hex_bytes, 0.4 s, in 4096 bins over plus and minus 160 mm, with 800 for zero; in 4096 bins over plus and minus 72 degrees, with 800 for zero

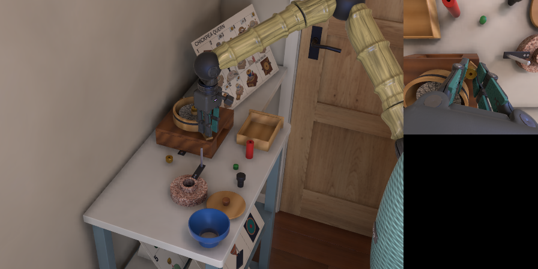R 22 1045 1426, 1 100 0, -65 1 -76, 21. Camera 1158, 0 60 80, 100 0 0

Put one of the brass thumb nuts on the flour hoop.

7FF7FA8737FC7FF6E6FF1
